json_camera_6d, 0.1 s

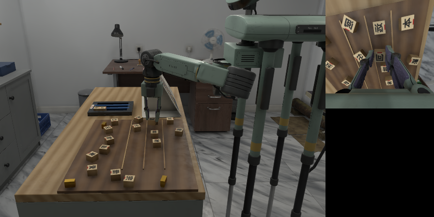R -44 31 1162, -1 94 35, 99 5 -13, 29. Base. Camera 508, 0 -94 -35
{"arm": {"position": [-0.044, 0.031, 1.162], "rotation": [0.138, -0.350, 0.927, 0.990, 0.054, -0.127], "gripper": 0.029}, "base": [0.000, 0.000, 0.000]}

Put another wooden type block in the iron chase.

{"arm": {"position": [-0.072, 0.015, 1.168], "rotation": [0.294, -0.337, 0.895, 0.956, 0.100, -0.276], "gripper": 0.021}, "base": [0.000, 0.000, 0.000]}
